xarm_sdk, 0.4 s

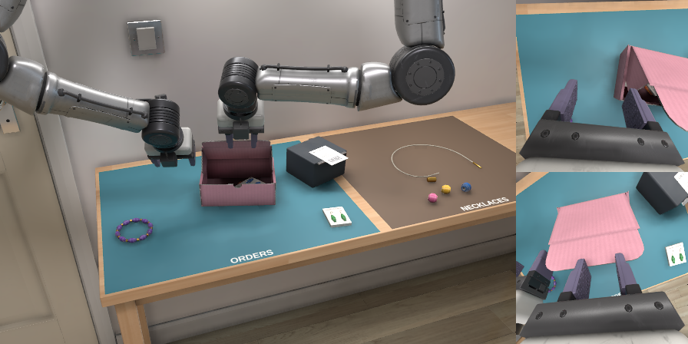R 98 20 194, 44 -3 -90, -6 -100 0, 40. L 128 175 138, 62 -3 -79, -4 -100 0, 70. Base. Camera -804 52 650, 85 -6 -52, -8 -100 -1
right.set_servo_cartesian([98.0, 20.4, 194.0, 180.0, -25.9, -3.3])
right.set_gripper_position(359)
left.set_servo_cartesian([127.6, 175.3, 138.3, 179.9, -38.2, -2.4])
left.set_gripper_position(630)
base.move(0.0, 0.0, 0.0)

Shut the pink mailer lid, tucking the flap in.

right.set_servo_cartesian([98.4, 20.2, 193.8, 179.9, -25.9, -3.3])
left.set_servo_cartesian([161.9, 180.0, 146.1, 180.1, -20.5, -2.6])
base.move(0.0, -0.1, 0.0)
